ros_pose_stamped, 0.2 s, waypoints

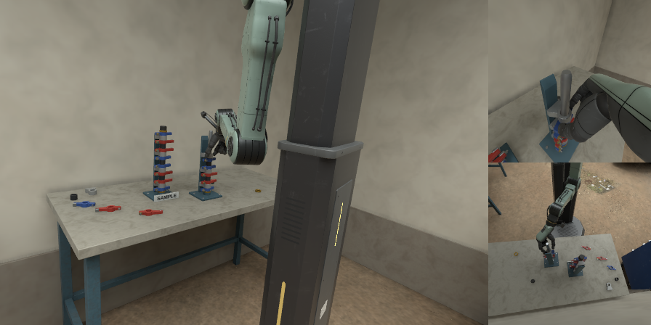R 521 -346 956, 51 6 -86, 14 -99 1, 25, tips 20 25 149, 20 87 150, 8 52 87, -13 49 78. Base. Camera -320 626 1205, 54 -81 -21, -82 -57 9
pose: {position: {x: 0.5214, y: -0.3456, z: 0.9561}, orientation: {x: -0.961, y: -0.068, z: -0.267, w: 0.011}}
gripper: {position: 0.0250}
thumb: {thumb_x: 0.0201, thumb_y: 0.0252, thumb_z: 0.1486}
index: {index_x: 0.0198, index_y: 0.0870, index_z: 0.1495}
middle: {middle_x: 0.0084, middle_y: 0.0518, middle_z: 0.0872}
ring: {ring_x: -0.0133, ring_y: 0.0486, ring_z: 0.0777}
base: {forward: 0.0000, left: 0.0000, turn_left: 0.000}

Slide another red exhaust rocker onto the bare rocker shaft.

pose: {position: {x: 0.5017, y: -0.3401, z: 0.9620}, orientation: {x: -0.961, y: -0.068, z: -0.267, w: 0.012}}
gripper: {position: 0.0248}
thumb: {thumb_x: 0.0201, thumb_y: 0.0256, thumb_z: 0.1486}
index: {index_x: 0.0197, index_y: 0.0866, index_z: 0.1495}
middle: {middle_x: 0.0084, middle_y: 0.0521, middle_z: 0.0890}
ring: {ring_x: -0.0133, ring_y: 0.0480, ring_z: 0.0790}
